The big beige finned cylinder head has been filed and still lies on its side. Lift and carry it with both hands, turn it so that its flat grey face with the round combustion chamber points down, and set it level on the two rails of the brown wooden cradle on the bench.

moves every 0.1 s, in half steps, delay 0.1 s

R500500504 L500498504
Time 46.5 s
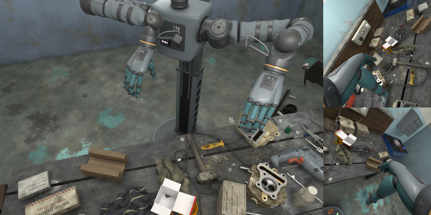C550 R478639396500600500447500415096t515488623i521606624m504606625r487607622l472604602e432587450 L562633356500600500552500586096t515512623i521394624m504394625r487393622l472396602e614606426

R503498502501500498500 L503498506500496500500
R509494501500498496500 L507494511501488503500
R519492499501494494500 L514492520502478504500
R527492497503494490500 L520490526502468504500
R531492495504494489500 L523490528501464505500
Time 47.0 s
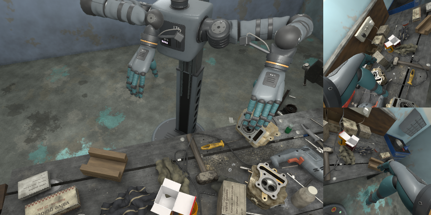C550 R484638395506600503451505413096t515488623i521606624m504606625r487607622l472604602e433587449 L566632360497600501534500594096t515512623i521394624m504394625r487393622l472396602e615603432

R531492495504492489500 L525492529503464506500
R530494497503492488500 L525494529504464505500
R530496497503494488500 L522494529504464505500
R530498497504494489500 L521496528503464506500
R531498495503492488500 L523498528503464506500
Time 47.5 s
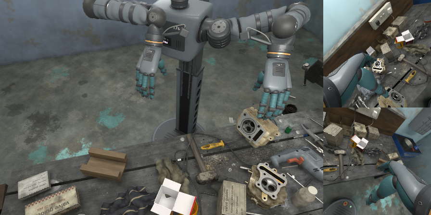C550 R492637394516599507457513411096t515488623i521606624m504606625r487607622l472604602e435589446 L572631367491600502503498600096t515512623i521394624m504394625r487393622l472396602e615599443

R530500497503492488500 L523500528504464505500
R530502497503494488500 L522502527504464505500
R528504496503494488500 L522504527504466505500
R528504496503494488500 L522504527504464505500e498494524
R530506497503494488500 L521506528503464506500e503510515
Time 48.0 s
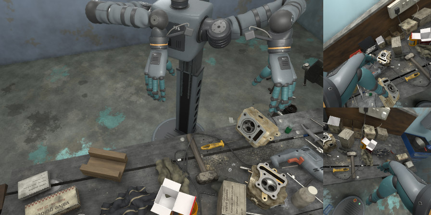C550 R501637392527596512465521409096t515488623i521606624m504606625r487607622l472604602e437592442 L578631373485599502469494595096t515512623i521394624m504394625r487393622l472396602e614595452

R529508498503496488500 L522508527503464506500e504516509
R529510498503496488500 L520508526504464505500e506518506
R527510497500494488500 L518510524504464505500e505516503
R527510497500494488500 L518512524504464505500e506518501
R527512497503494488500 L518512524504464505500e504512505
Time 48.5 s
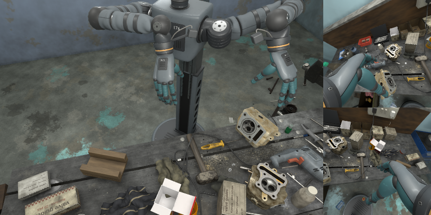C550 R509640390537592515472526408096t515488623i521606624m504606625r487607622l472604602e439597439 L583634380479598498438488578096t515512623i521394624m504394625r487393622l472396602e615600455

R527512497503496488500 L516514523503466506500e499502509
R526514499501496487500 L517514522503466506500e502510504
R526516499501496487500 L516516523504464505500e504512498
R526518499503496488500 L515518522504464505500e500504500
R526518499503496488500 L516518521504464505500
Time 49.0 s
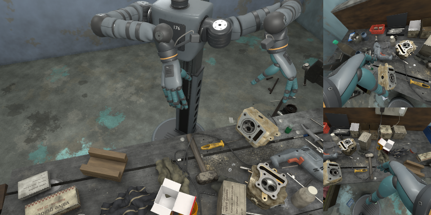C550 R518644389547586519480532407096t515488623i521606624m504606625r487607622l472604602e441603436 L588639385475597493416482552096t515512623i521394624m504394625r487393622l472396602e615603457

R525518501500496488500 L514518520504464505500
R523518500500496488500 L512520519504464505500
R522520501501496487500 L512522519503464506500
R522522501501496487500 L511522516503464506500
R522522501501496487500 L511524516504464505500
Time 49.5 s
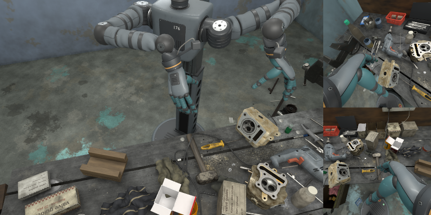C550 R525650389556580523488535407096t515488623i521606624m504606625r487607622l472604602e441610434 L592645389473595487405475519096t515512623i521394624m504394625r487393622l472396602e614600458

R522522501501498487500 L510524515504464505500
R522522501500498488500 L508524514503464506500
R521524503500498488500 L506526513503464506500
R520526502501498487500 L506528513502464504500
R519524504501498487500 L505528512502466504500e503502483
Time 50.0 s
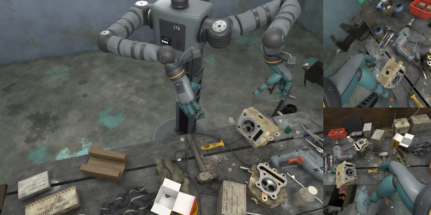C550 R532657388565572525495537407096t515488623i521606624m504606625r487607622l472604602e442618433 L594653392473594481406470485096t515512623i521394624m504394625r487393622l472396602e614598457

R519524504500498488500 L504528509503466506500
R520526505500498488500 L502528508503464506500e499492481
R518526506501498487500 L500530507504464505500e499488478
R518526506501498487500 L499532506504468505500
R516528505501498487500 L500532504502476504500
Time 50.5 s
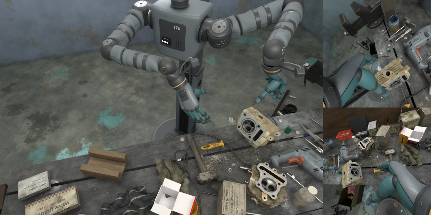C550 R537664389572564527501538408096t515488623i521606624m504606625r487607622l472604602e443627433 L595661393475594476418466454096t515512623i521394624m504394625r487393622l472396602e614597452

R517530507501498487500 L499534502501486503500
R516530509499500486500 L497534501
R510520506499500490500 L497524501
R504508505
L498500503
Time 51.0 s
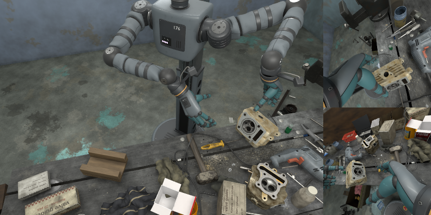C550 R541670390578556528506538408096t515488623i521606624m504606625r487607622l472604602e444635434 L595669393476594475421466449096t515512623i521394624m504394625r487393622l472396602e615598449

hold
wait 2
R498498503
R497498505 L498498503
hold
L500498504
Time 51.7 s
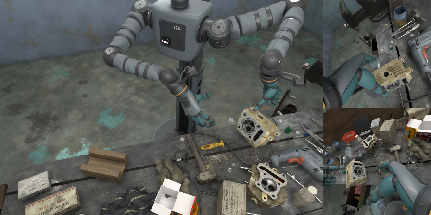C550 R541669390578556528506538408096t515488623i521606624m504606625r487607622l472604602e443634435 L594669393476594475421466449096t515512623i521394624m504394625r487393622l472396602e615598449

hold
hold
L496514500
L491532495
L487550490
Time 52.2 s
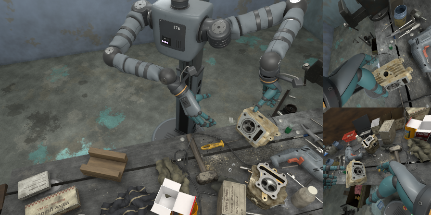C550 R541669390578556528506538408096t515488623i521606624m504606625r487607622l472604602e443634435 L594672392476594475421466449096t515512623i521394624m504394625r487393622l472396602e615598447

L485562486
L485560486
L487548490e503526460
L490534494e505540475
L493524496e507548488
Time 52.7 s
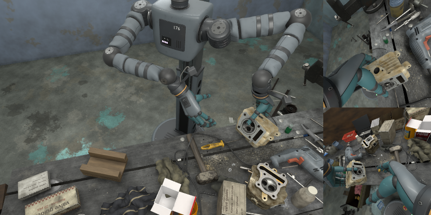C550 R541669390578556528506538408096t515488623i521606624m504606625r487607622l472604602e443634435 L590687388476594475421466449096t515512623i521394624m504394625r487393622l472396602e616605436

L494512499e506532497
hold
Li500502501
hold
hold
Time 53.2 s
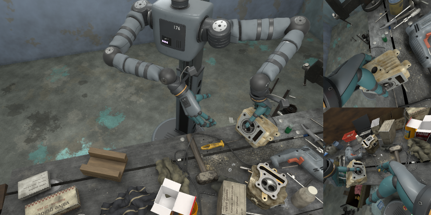C550 R541670390578556528506538408096t515488623i521606624m504606625r487607622l472604602e443634435 L590688388476594475421466449096t515512623i521393624m504394625r487393622l472396602e617609435

Li500502501
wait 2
Lt500499500m500502500r500502500l500501501
Lt500496501i499500500m500505500r500505500l500503502
Lt500494501i500499500m500505500r500505500
Lt500492501m500505500r500505500l500503501
Lt500493501m500505500r500505500l500503502
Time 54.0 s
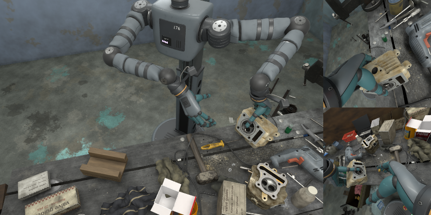C550 R541670390578556528506538408096t515488623i521606624m504606625r487607622l472604602e443634435 L590688388476594475421466449095t515507624i521394624m504399625r488398622l472398604e617609435

Lt500495500m500505500r500505500l500501501
Lt500496500m500505500r500505500l500499500
Lt500496500m500505500r500505500l501502501
Lt500496500m500505500r500505500l501500500
Lt500495500m500505500r500505500
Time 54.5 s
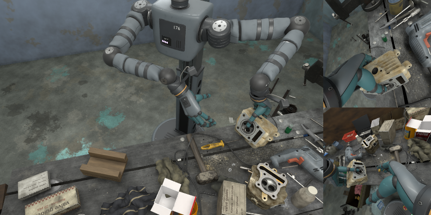C550 R541669390578556528506538408096t515488623i521606624m504606625r487607622l472604602e443634435 L590688388476594475421466449083t515499625i521395624m504407625r488406622l472401605e617609435

Lt500501500m500505500r500505500
Lm500505500r500505500
Lm500505500r500505500
Lm500505500r500505500
Lm500505500r500505500
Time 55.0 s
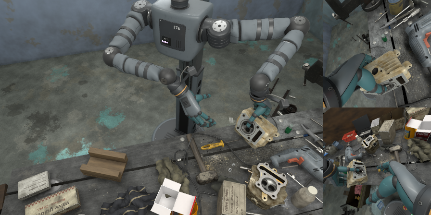C550 R541669390578556528506538408096t515488623i521606624m504606625r487607622l472604602e443634435 L590688388476594475421466449080t515500624i521395625m504414625r488414621l473400605e617609435

Lt500496501i500503501m500501500r500495500
Lt500479500i500511503m500504499r500494500l500501500
Lt501463497i499518504m500508499l500502501
Lt502458494i499520503m500511498l499500500
Lt502462494i499520503m500512498l499498499
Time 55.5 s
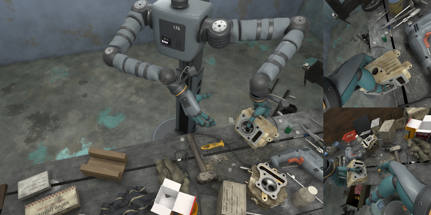C550 R541669390578556528506538408096t515488623i521606624m504606625r487607622l472604602e443634435 L589688387476594474421466449071t516494624i521400626m504416625r488411622l473401605e617609435

Lt502464495l500499500
Ll500499499
Lt502463495m500510498
Ll500503501
Lt502462495i500519503l500503502
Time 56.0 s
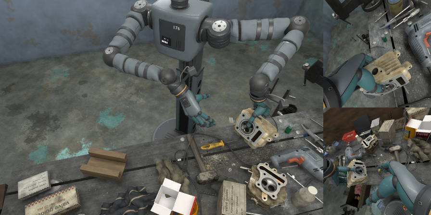C550 R541669390578556528506538408096t515488623i521606624m504606625r487607622l472604602e443634435 L589688387476594474421466449070t515495624i520401626m505418625r488411622l473403606e617609435

L502500504
L510500506
L518500508m499507499l500499500
L525500517
L523500528
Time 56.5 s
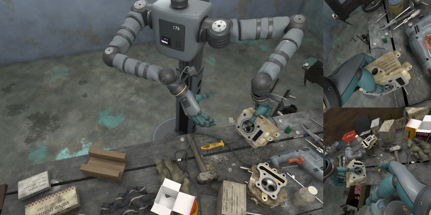C550 R541669390578556528506538408096t515488623i521606624m504606625r487607622l472604602e443634434 L592688389476594474421466449068t514494624i521401626m505421624r488411622l472403606e617608438

L512500547t505462495m499504500l500502501
L497500561
L489500563500506500500
L489500554500516500500
L497500533499526502500e494490534
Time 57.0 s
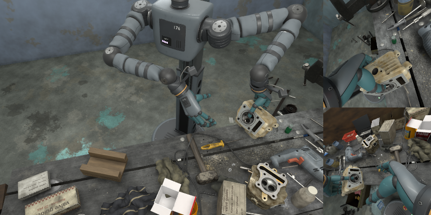C550 R541669390578556528506538408096t515488623i521606624m504606625r487607622l472604602e443634435 L593688402476594475418466454068t516494624i520401626m506421625r488411622l472404607e616603449

L503500515501532503500
L506500506502536501500
L508500502502536501500
L507500500499536502500
L507500495499536502500
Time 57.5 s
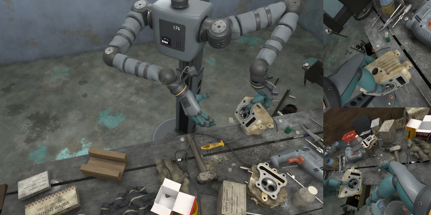C550 R541669390578556528506538408096t515488623i521606624m504606625r487607622l472604602e443634435 L594688403469594485408466482068t516494624i520401626m505422625r488411622l472404607e615599454

L505500491500536500500
L503500490500536500500t502462495i501518503m498503500
L501500491499536502500e498498508
L498500492499536502500
L493500491499536502500i502519503l500499500
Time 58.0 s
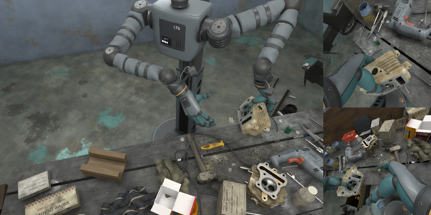C550 R541669390578556528506538408096t515488623i521606624m504606625r487607622l472604602e444634434 L595688401466594497407467514068t515494624i520400626m505421625r488411622l472404607e614597456

L492500490501536503500
L488500488500536504500i502518503
L485500489500536504500
L484500491501536503500
L483502490501536503500
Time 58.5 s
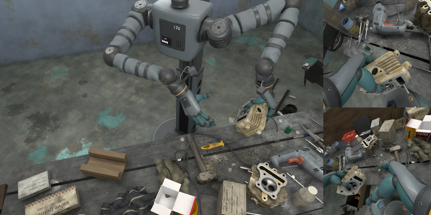C550 R541669390578556528506538408096t515488623i521606624m504606625r487607622l472604602e443635435 L593688399467594509417467545068t515494624i521400626m505421625r488411622l472403606e613595455

L481502489501536503500
L480500491501538503500e502502489
L478500490502538504500
L477502489502536504500t505462494i501518503
L476502490501536503500
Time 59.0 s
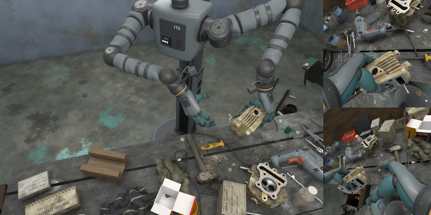C550 R541669390578556528506538408096t515488623i521606624m504606625r487607622l472604602e443634435 L589688395472594519437467570068t515494624i521400626m505421625r488411622l472403606e614595452

L476500490501538503500
L476500490503536502500
L477502491503536502500
L476502493502536501500
L474500494502536501500t503464495i502518503
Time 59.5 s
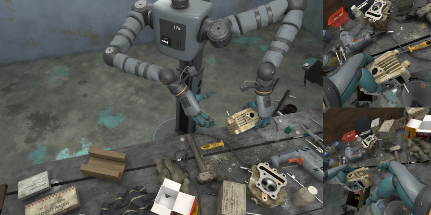C550 R541670390578556528506538408096t515488623i521606624m504606625r487607622l472604602e443634435 L585688392480594527464467588068t516493624i520399626m505421625r488411622l472403606e613594447

L474500494503538502500
L475502495503538502500e501504478
L477502496502536501500
L478500499502536501500
L479500500504536500500
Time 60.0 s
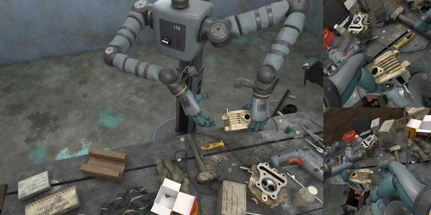C550 R541669390578556528506538408096t515488623i521606624m504606625r487607622l472604602e443634435 L580688390491594532497467594068t516493624i520399626m505421625r488411622l472403606e613594442

L482502499504536500500
L484502500502532501500
L487500502502528501500
L491500504503522499500
L494502503503514499500t501463495i503518504m498503500l500499499
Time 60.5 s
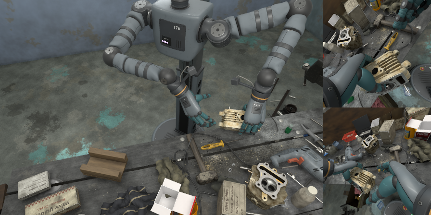C550 R541669390578556528506538408096t515488623i521606624m504606625r487607622l472604602e443634435 L577688389500594534523467592068t517493624i520399626m505421625r488411622l472403606e613594439

L495502504503508499500
Li502520503
hold
L499502502
Lt502465495i501516502m498505499
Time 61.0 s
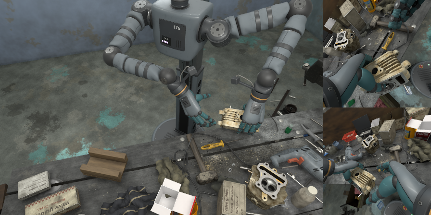C550 R541669390578556528506538408096t515488623i521606624m504606625r487607622l472604602e443634435 L577688389501594535526466590065t516491624i522403627m504420625r488411622l473403606e613594438

R501500503
R505510503
R512522500500498500500
R522536501501496498500
R531548502502496497500
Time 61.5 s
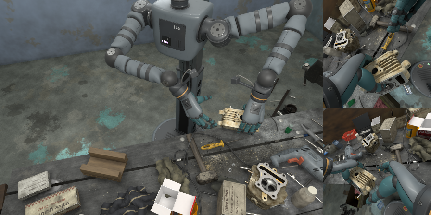C550 R544674390578556530507538408096t515488623i521606624m504606625r487607622l472604602e446637434 L576688389501594535527466590064t516491624i521404627m504420625r488411622l472403606e613594438

R540550507e541548501
R546544513e545548503
R542536515500500500500e540538503
R535528516e535536507
R527520513e528528507
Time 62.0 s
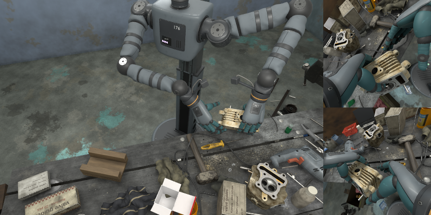C550 R556686393578555531509539408096t515488623i521606624m504606625r487607622l472604602e457649435 L577688389501594535527466590064t516491624i521404627m504420625r488411622l472403606e613594438

R520514509e521514503
R510508506e512506500
hold
hold
Lt501465495i501513502
Rt500501501i500499501m500498500r500498500l500499501
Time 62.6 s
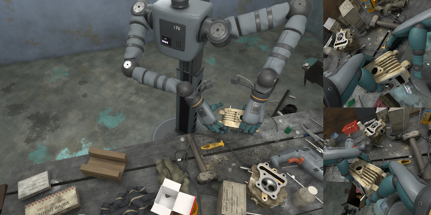C550 R558688394578555531509539408096t515488623i521606624m504606625r487607622l472604602e459651436 L576688389501594535527466590064t516491624i521404627m504420625r488411622l472402606e613594438

Rt500505501i500495501m500495500r500495500l500497502
Ri500495501m500495500r500495500
Rt500508501i500493501m500495500r500495500l500497501
Rt500507500i500494500m500495500r500495500l500497502
Rt500506500m500495500r500495500l500499501
Rt500505500i500496500m500495500r500495500l500501500
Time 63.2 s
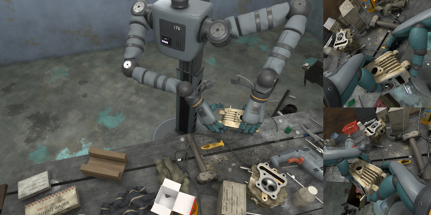C550 R558688394578555531509539408084t515498624i521595626m504598625r488598622l472600605e459651436 L576688389501594535527466590064t515491624i521403627m504420625r488411622l472402606e613594438

Rt500506500i500495500m500495500r500495500l501498501
Rt500506500i500495500m500495500r500495500l501496502
Rt500506500i500496500m500495500r500495500l500496502
Rt500505500i500495500m500495500r500495500l500496502
Rt500505500i500501500m500495500r500495500l500496502
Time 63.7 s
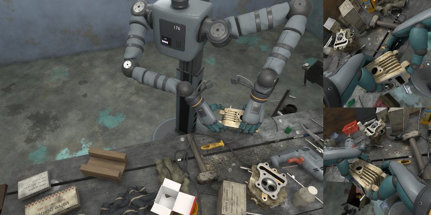C550 R558688394578555531509539408069t515506624i521590625m504590625r488590622l472596607e459651436 L576688389501594535527466590064t515491624i521403627m504420625r488411622l472402606e613594438

Rt500505500i500501500m500495500r500495500l500496502 Lt503466495m499504500l500499500
Rt500504500m500495500r500495500l500496502
Rt500499500m500495500r500495500l500496501
Rm500495500r500495500l500495501 Lt503467496m499506500l500497499
Rm500495500r500495500l500495500
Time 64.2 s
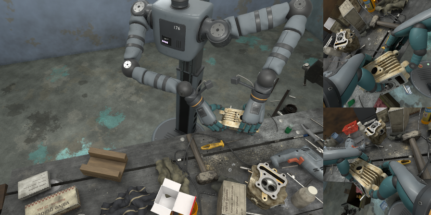C550 R558688394578555531509539408062t515510624i521591625m504583625r488583622l472589609e459651436 L576688389501594535527466590064t515490624i522402626m504419625r488411622l472401605e613594438

Rm500495500r499500500l500495500 Li500513502m499506499l500501501
Rm500495500r500501500l500496500
Rt500509500i500496501m500499500r500499500 Lt505467495i500514503
Rt501520498i500490500m500497499 Ll500499500
Rt502529495i500484500m500494498r500496500
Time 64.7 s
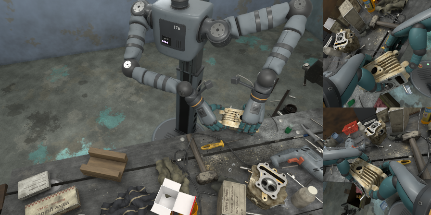C550 R558688394578555531509539408058t515510624i521589626m504579626r487582622l472582609e459651436 L576688389501594535527466590065t515489624i522399626m504419625r488411622l472401605e613594438

Rt501528495m500492498r500496499 Lm499505500l500501501
Rt501530494i500484499m500490498r501495499l500497500
hold
Ll500499500
Rm500493499r500495500l500499500
hold
Ll500502501
hold
Le504512500
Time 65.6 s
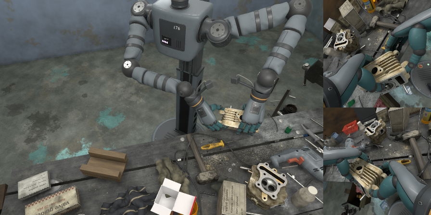C550 R558688394578555531509540409053t516512624i520585625m505575625r487581622l472579609e459651436 L576688389501594535527466590066t515490624i522398626m504419626r488411622l473401605e613594438

Le509520505
Le509524505
R499496502 L502500501e508522507
R498486503 L500490500e506510510
R498470503500502500500 L500474500501500498500e499500509
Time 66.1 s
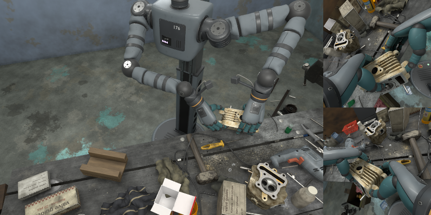C550 R558688394577555532509540409052t515512624i520585625m505575625r487581622l472579609e459651435 L576688389501594535527466590066t516490624i522398626m505419626r488411622l473401605e615598441

R494448503498504499500 L494452499501502498500e499492513
R481436505497506498500 L481432496499502497500t505467495i499519504m498507499e498492511
R460428497496510495500 L460418486497506498500
R440432488493512496500e451466501 L442424476496508500500
R428446481490514497500e441460505 L429438468495510501500
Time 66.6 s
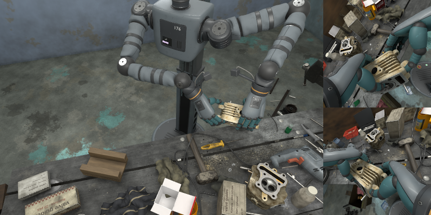C550 R552673392580554526504538408052t515513624i520586625m505574625r487582622l472579609e450644435 L570674387502595532532469589066t515490624i521398625m505419626r488411622l473401605e615597442

R423460478490514497500e441470514 L422454463492508502500
R418466478487512499500e443482522 L419462464489506503500
R417470479486510501500e448486525 L417464468488506505500
R416474481485510503500e448488530 L416468469485506505500
R414476480482510503500 L414472468484506507500
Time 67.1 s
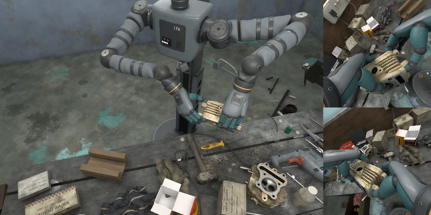C550 R531664384582556511493529404052t515513624i520586625m505574625r487582621l472579609e434638441 L548665377501597523543479588066t516490625i521398625m505419626r488411622l473401605e613606424

R413478479480510502500e455502537 L414474468484506507500
R413480479479510504500 L414474468482504508500
R413484482478510506500 L413476470481504509500
R413482482477510507500 L415478471480504511500
R415484483476508509500i502485500m499495499 L414478473479504513500
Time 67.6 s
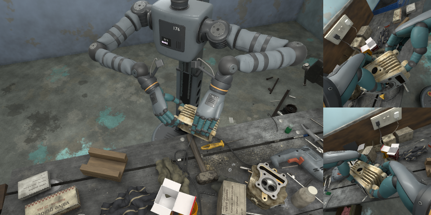C550 R507660377580560493483511402052t515513624i520586625m505574625r487582621l472579609e422637452 L524661368493600507551497586066t516490625i521398625m505419626r488411622l473402605e603622403

R413484482473508510500 L414478473476504514500e438550443
R412486483473510510500 L414480473475506515500e438542452
R413488486472510512500 L413482475474506517500e440546460
R413488486470508515500 L412484476473504519500e437546465
R413488486470508515500 L414484477472504521500e437544473
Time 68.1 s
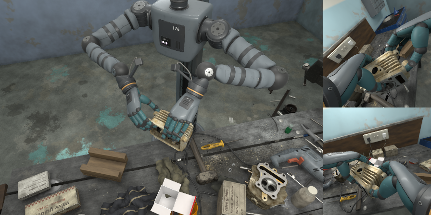C550 R480658369570565471476483404052t515513624i521586625m505574625r487582621l472579609e414636463 L496658359477596484555527579066t517490625i521398625m505419626r488411622l473402606e587635391

R415490487468508516500 L415486478472504521500e440544479
R418492489467506518500 L419488480471504522500e441546486
R422492491468506519500 L421488481471504522500e442546492
R425494493468506519500 L424490483472504523500e445546498
R430496496468506519500 L429492486471504525500t502466495i501519504e446548505
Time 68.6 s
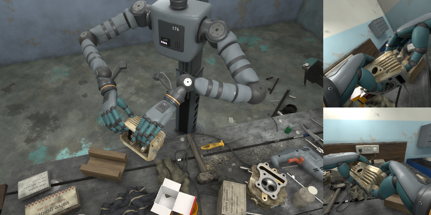C550 R460657365558566452476457413052t515513624i521586625m505574625r487582621l472579609e410636472 L475658353459584464552554566066t517490625i521398626m505420626r488411622l473402606e573648389

R435498497467506520500 L434496487471504525500e449552512
R439500497467506520500 L437496489471504525500e448554518
R441502498467504520500 L440498488471504525500e445556526
R445504498469504521500 L445500491470504527500e443558534
R452504500469504521500e510526499 L449500491471504525500e440556539
